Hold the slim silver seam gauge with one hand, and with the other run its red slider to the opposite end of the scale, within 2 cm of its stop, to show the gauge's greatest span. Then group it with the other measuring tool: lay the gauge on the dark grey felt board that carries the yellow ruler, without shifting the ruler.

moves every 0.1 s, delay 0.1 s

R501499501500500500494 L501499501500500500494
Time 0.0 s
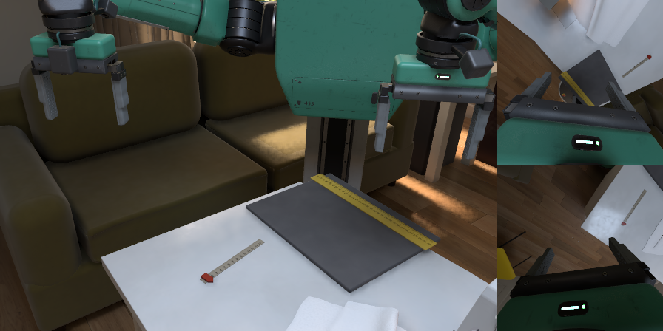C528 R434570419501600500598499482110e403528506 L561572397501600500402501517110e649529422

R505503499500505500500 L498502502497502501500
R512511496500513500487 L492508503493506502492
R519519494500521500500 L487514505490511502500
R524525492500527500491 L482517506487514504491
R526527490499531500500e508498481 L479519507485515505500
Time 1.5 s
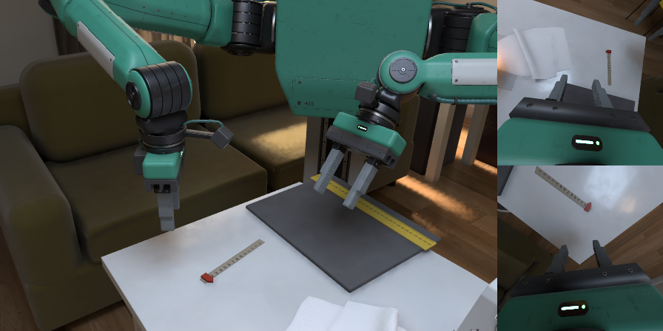C528 R470611404500600500489500401041e417529477 L530600407446573458439500579041e652552419

R524530491500532499493e518509474 L480521510491516514493
R521530492499531500500e517511476 L482520509492515514500
R518527493499528500496e516510479 L486519508493513512496
R515522495499523500500 L490516507495511510500
R511518496500518500500 L493513505496509509500
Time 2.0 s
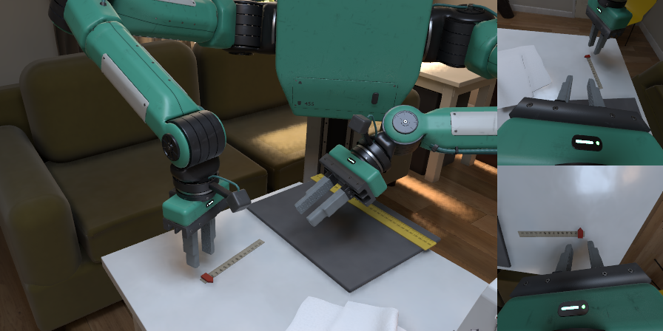C528 R480626399500600500439500420030e426533466 L521610411421552467462500592030e656571421

R506512498500511500500 L496508503498506506500
L499503502
hold
hold
hold
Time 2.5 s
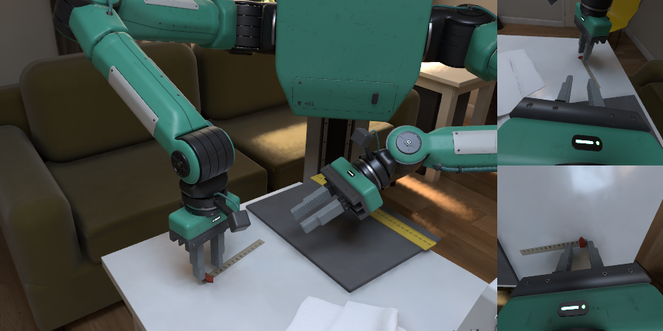C528 R482630399500600500432500427030e427534464 L520613412417547471466500594030e657575423

hold
hold
R501498502
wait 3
R500500500 L500499501
R499501500
R499503500
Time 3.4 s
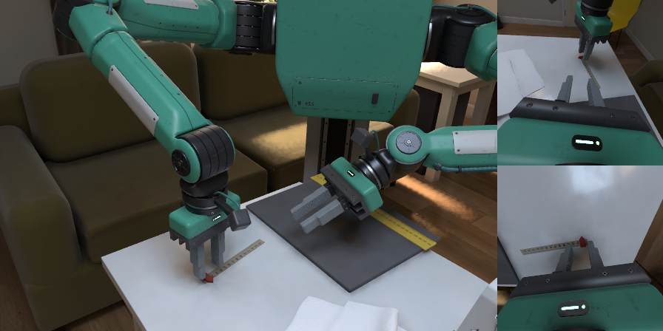C528 R482630399500600500432500427030e427534464 L520612412417547471466500594030e657575423

R498504499
R498505499
R499504500
R500504500
R500504500
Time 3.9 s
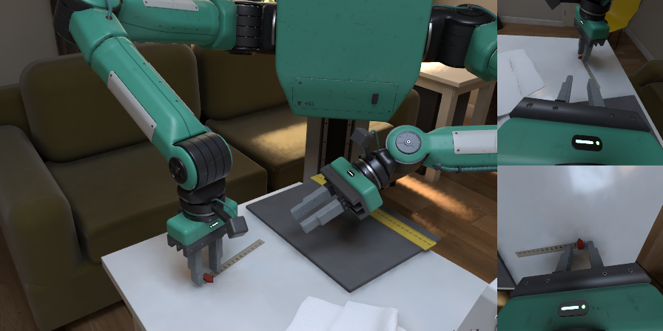C528 R481632398500600500432500427030e427536463 L520612412417547471466500594030e657575423

R500505501
R500499501
hold
hold
R501499501
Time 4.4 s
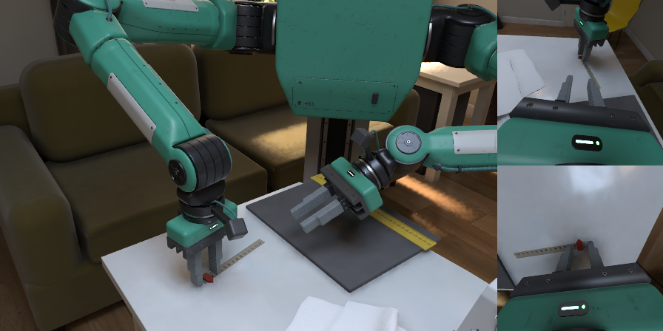C528 R481633398500600500432500427030e427536463 L520613412417547471466500594030e657575423

hold
hold
R500500501
R500501501500500500497
hold
R500501501500500500497
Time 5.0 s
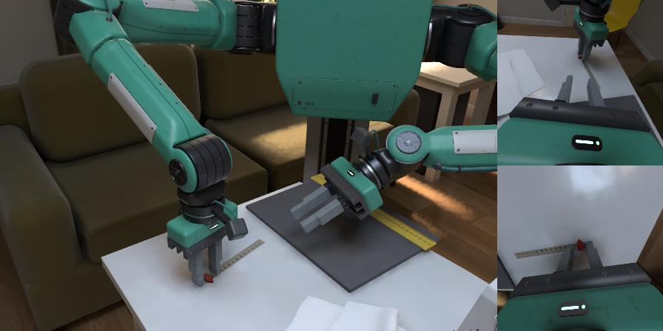C528 R481633398500600500432500427027e427536463 L520612412417547471466500594030e657575423

hold
R500501501500500500497
hold
R500501501500500500497
hold
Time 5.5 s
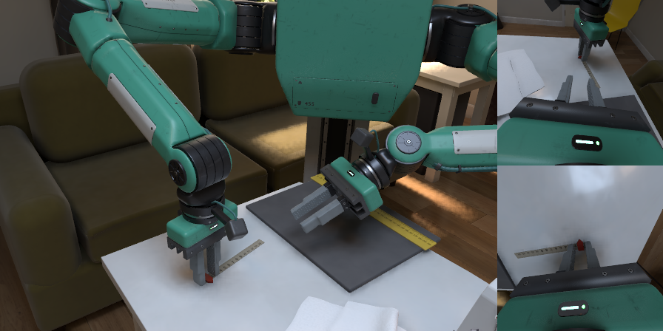C528 R481633398500600500432500426018e427536463 L520612412417547471466500594030e657575423

R500501501500500500497
hold
R500501501500500500497
hold
R500501501500500500497
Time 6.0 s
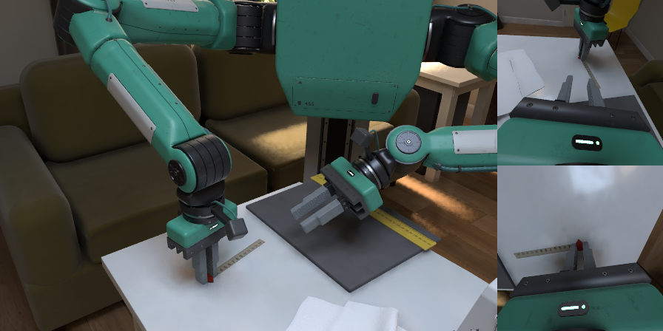C528 R481633398500600500432500426012e427536463 L520612412417547471466500594030e657575423

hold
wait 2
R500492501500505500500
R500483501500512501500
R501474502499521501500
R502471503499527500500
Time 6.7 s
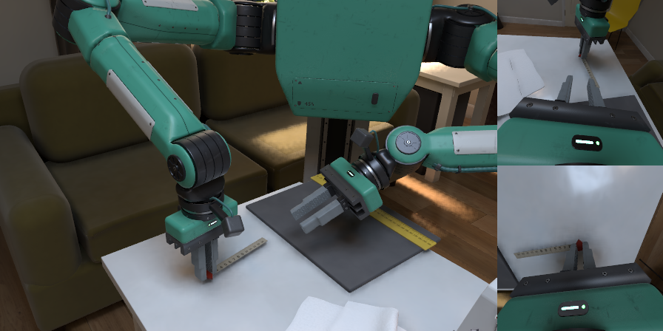C528 R481628398500600500424500435011e427533465 L520613412417547471466500594030e657575423

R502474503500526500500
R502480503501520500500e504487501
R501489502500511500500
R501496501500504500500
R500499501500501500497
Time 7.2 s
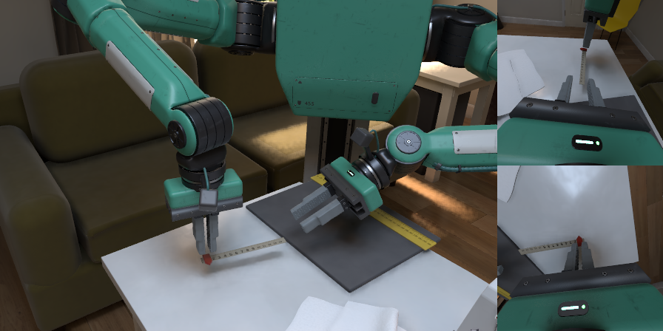C528 R482618399500600500406500466008e427527467 L520612412417547471466500594030e657575423

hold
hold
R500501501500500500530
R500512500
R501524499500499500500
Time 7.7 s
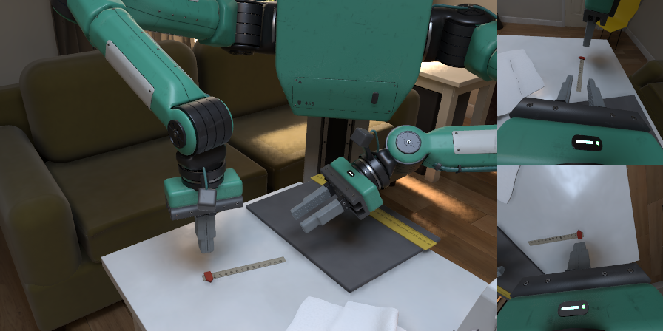C528 R482619399500600500406500467018e427528466 L520612412417547471466500594030e657575423

R501524499
R500517499
R500507500
R500501501
hold
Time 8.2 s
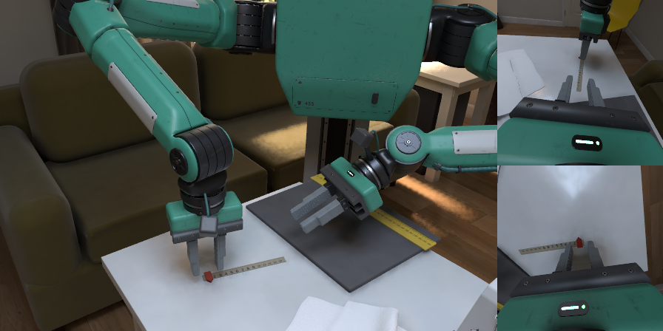C528 R482629398500600500406500466030e428532464 L520612412417547471466500594030e657575423

hold
R500500501
R501503501
R501505501
R500505500
R500505500
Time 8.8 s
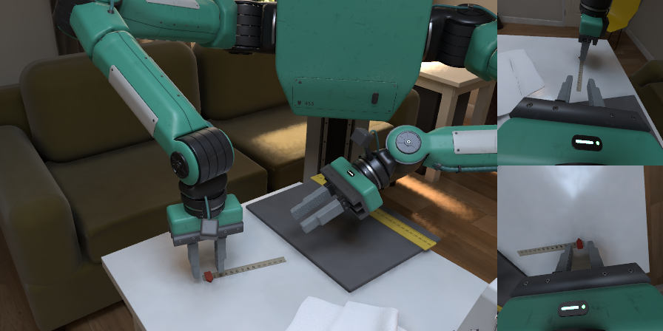C528 R482631398500600500406500466030e428533463 L520612412417547471466500594030e657575423

R501505501
R501505501
R500504501
R500504501
R500499501
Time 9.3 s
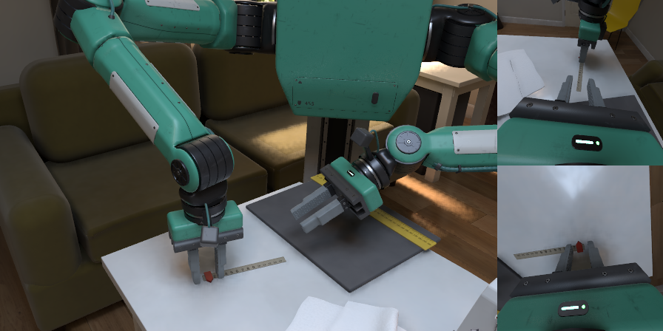C528 R482633398500600500406500466030e428535463 L520612412417547471466500594030e657575423

hold
hold
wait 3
R501500501
R501501501500500500497
hold
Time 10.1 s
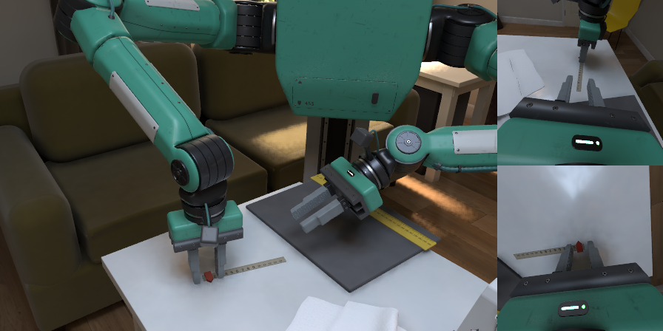C528 R482633398500600500406500466029e428535463 L520612412417547471466500594030e657575423

hold
R500501501500500500497
hold
R500501501500500500497
hold
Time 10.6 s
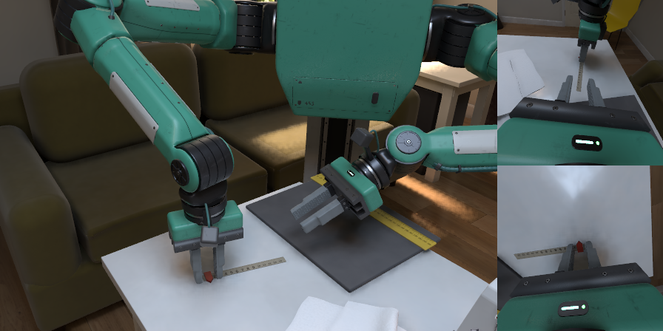C528 R482633398500600500406500466021e428535463 L520612412417547471466500594030e657575423

R500501501499500500497
hold
R500501501500500500497
hold
R500501501500500500497
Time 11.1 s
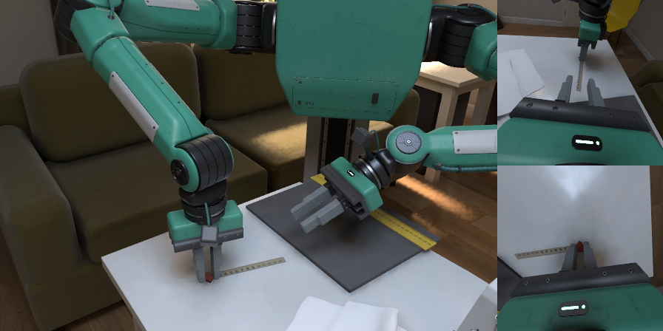C528 R482633398500600500406500466015e428535463 L520612412417547471466500594030e657575423

hold
R500501501500500500497
hold
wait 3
R500495501
R499489501
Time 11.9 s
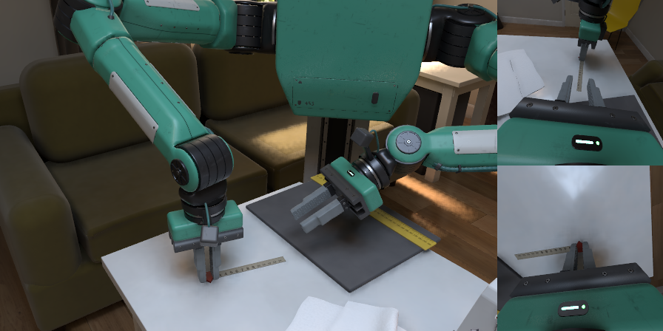C528 R482632398501600500406500466011e428535463 L520613412417547471466500594030e657575423

R500481501500500501500
R500477501
R500477501
R500479501500501500500
R500483501
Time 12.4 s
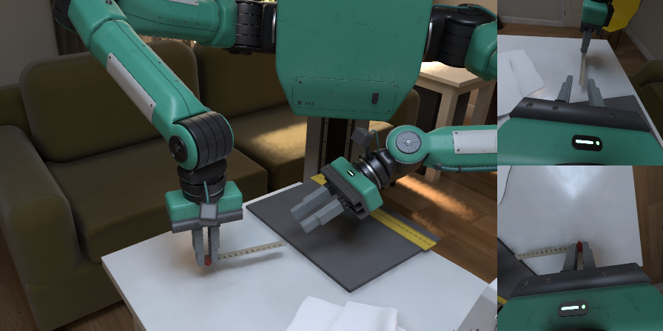C528 R482622398500600500406500466011e427530466 L520612412417547471466500594030e657575423

R500487501
R500493501
hold
hold
R501499501 L492510502
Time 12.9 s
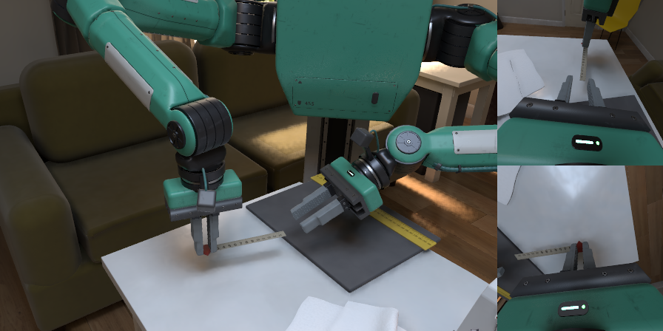C528 R481618398500600500406500467011e427529466 L520612412417547471466500594030e657575423

L484519502
L483516500
L488509498
L494504499
L498501500
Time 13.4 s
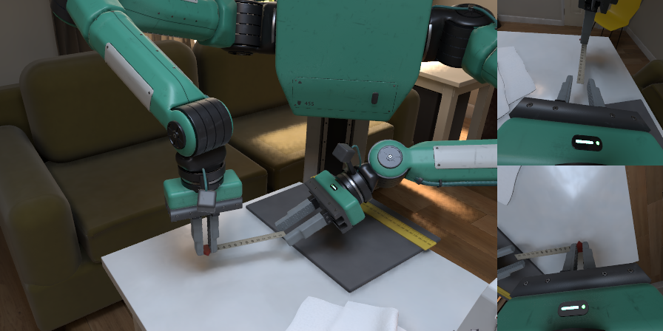C528 R482618398500600500406500467011e427529466 L513620412417547471467500594030e650582421

hold
hold
L501499501499500500480
hold
L501499501500500500500
hold
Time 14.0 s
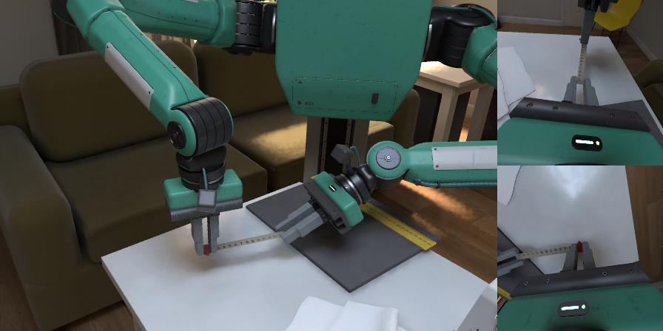C528 R482618398500600500406500467011e427529466 L513620412417547470466500594013e650582421

R502499501
R510499504
R521499509e510494493
R529499512e514493490
R532499512 L500499501
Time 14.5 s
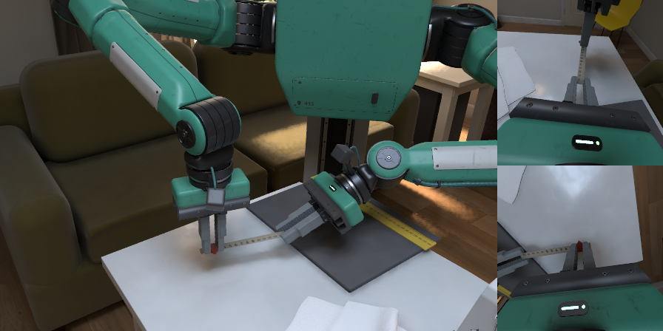C528 R487618400500600500406500467011e430526464 L513620412417547470466500594013e650582421

R533499512
R532499513
R529499512
R524499509
R514499505
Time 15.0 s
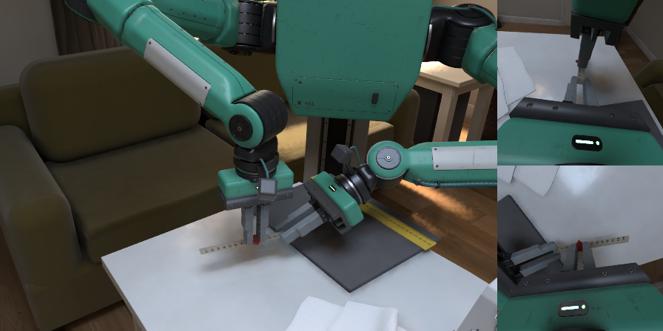C528 R504618406500600500406500467011e438524459 L513620412417547470466500594013e650582421

hold
hold
hold
R500499501500500500505
hold
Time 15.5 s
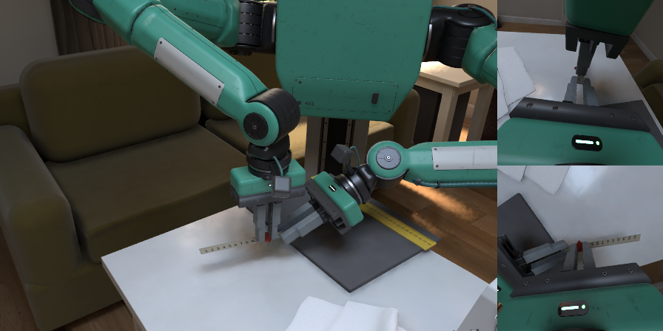C528 R507618407500600500406500467014e438524458 L513620412417547470466500594013e650582421

hold
hold
R498492500
R495480499
R487471497 L505499503
R478471494 L514499506
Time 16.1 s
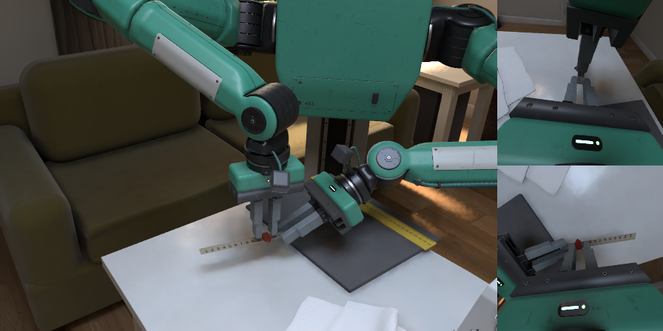C528 R505613406500600500406500467016e436522461 L513620412417547470467500594013e651582422

R473474491500500500524 L524499510e524507512
R473478490 L532500513e533511518
R477482491 L537500514e537510522
R482487494 L538499514
R488491497 L538499514
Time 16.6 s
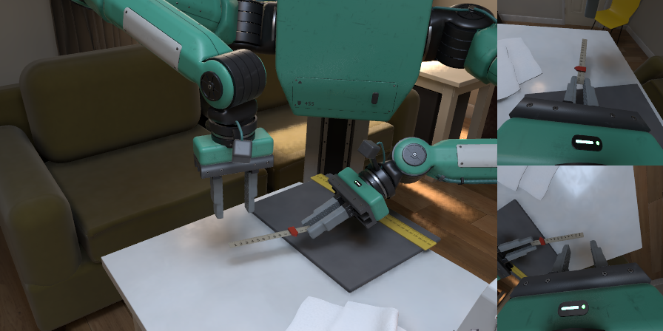C528 R491601401500600500406500467040e429520468 L528619417417547470466500594013e669585431

R495496499 L537500515
R499499500 L537500515e536500529
L537500514e535499531
Re504497498 L537501514500500499500
L537503515501500496500
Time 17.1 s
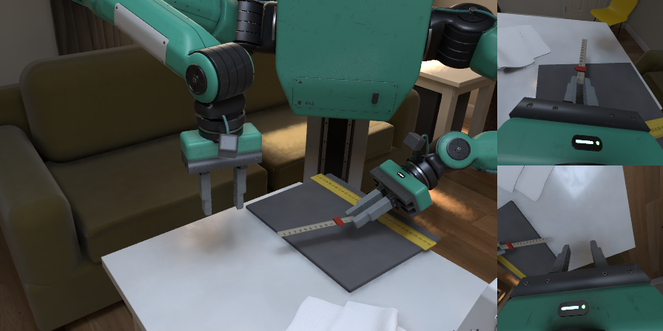C528 R489600401500600500406500467040e429519469 L549620425417547470466500594013e689583447

L532509513503500492500
L523517509505500487500
L514520506505500486500
L506517503504500489500
L502510501503500493512
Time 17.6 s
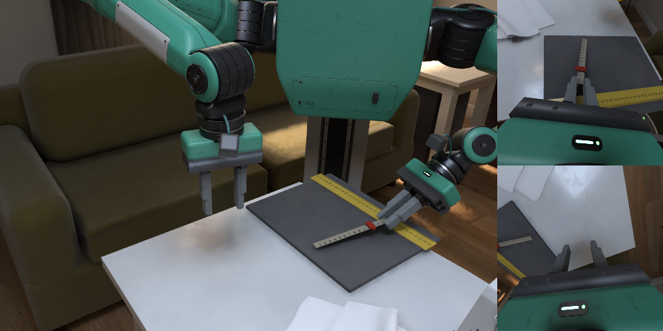C528 R489600400500600500406500467040e429519469 L562627430427563474466500594014e693575449

L500504501
hold
hold
L502496502500500500503
L506489503
